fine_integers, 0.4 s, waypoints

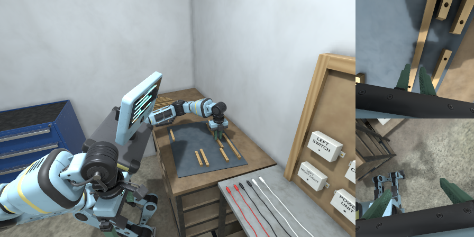R 272 -418 283, 0 0 -100, 0 -100 0, 110. L 617 272 44, 0 0 -100, 96 26 0, 21. Base. Camera 486 -699 759, -11 86 -50, 99 8 -8
27191,-41846,28336,-31405,17,-32,11000,61680,27237,4411,-19044,-24941,42,2078,0,0,0

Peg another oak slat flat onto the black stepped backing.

27164,-41838,28353,-31401,16,-39,11000,61700,27344,1664,-19097,-24938,-73,2078,-2,12,0
